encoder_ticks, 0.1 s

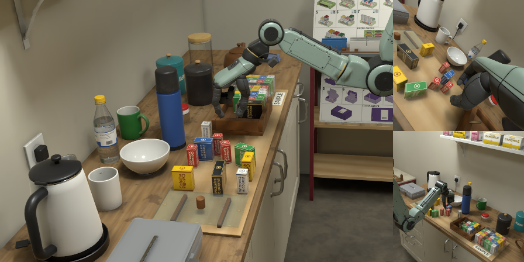R joints 7 11 110 9 -82 -12, 631 -15 143, 4 0 -100, 99 12 4, 19, tips 20 29 149, 20 83 150, 8 52 90, -13 49 79. Torso joints 786. Camera 598 1454 776, 9 -90 -42, -99 -5 -9
2124,2170,3296,2145,1113,1911,19,20,29,149,20,83,150,8,52,90,-13,49,79,786

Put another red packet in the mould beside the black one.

2083,2180,3271,2145,1132,1916,21,20,28,149,20,83,150,8,52,90,-13,49,80,786
